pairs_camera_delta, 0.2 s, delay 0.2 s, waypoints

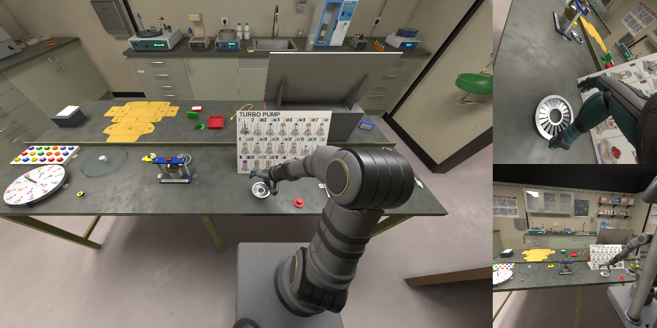R 65 91 744, -2 63 77, -74 -53 42, 81, tips 13 -17 99, 18 96 100, 3 97 101. Base. Head 0 50. Camera 688, 0 -64 -77

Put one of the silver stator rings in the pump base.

position x=+2 y=+23 z=+21 thumb thumb_x=+0 thumb_y=+0 thumb_z=+1 index index_x=+0 index_y=+0 index_z=+0 middle middle_x=+0 middle_y=-1 middle_z=+1 | base forward=+0 left=+0 turn_left=+0.0 | head pan=+0.6 tilt=+0.0
